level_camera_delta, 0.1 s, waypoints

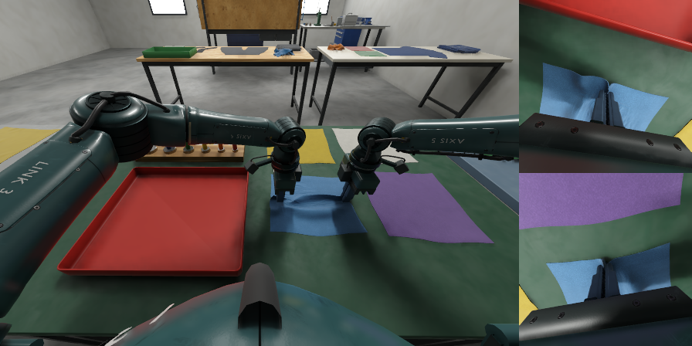R 254 417 345, 0 100 -1, 0 -1 -100, 3. L 61 417 345, 0 100 0, 0 0 100, 2. Base. Head 0 43. Camera 431, 0 68 73, 100 0 0

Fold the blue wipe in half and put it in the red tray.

R500496498499500500497 L500494500500500500498 B500500500 E498499
